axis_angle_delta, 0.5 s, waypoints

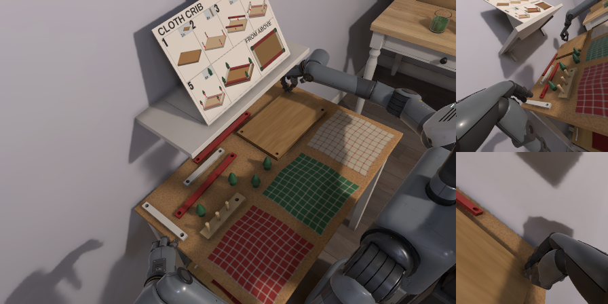R 752 -386 45, 8 1 -100, 99 6 8, 0, tips 17 38 123, 24 50 124, 6 56 124, -14 43 56. L 480 489 148, 21 -16 -97, -78 57 -26, 96, tips 17 13 122, 29 -106 123, 6 -107 125, -18 -107 121. Base. Camera 64 584 1058, 49 -41 -77, -72 -69 -9

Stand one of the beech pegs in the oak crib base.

right position: 0.0 -0.1 -2.2; rotation: 0.02 0.93 0.37 1.0; thumb: 0.5 3.2 -1.6; index: -0.1 -1.5 -0.8; middle: 0.0 -1.8 -0.9; ring: 0.0 0.0 0.0
left position: 0.4 -0.2 -0.1; rotation: 0.43 0.90 0.00 0.2
base: 0.0 0.0 0.0
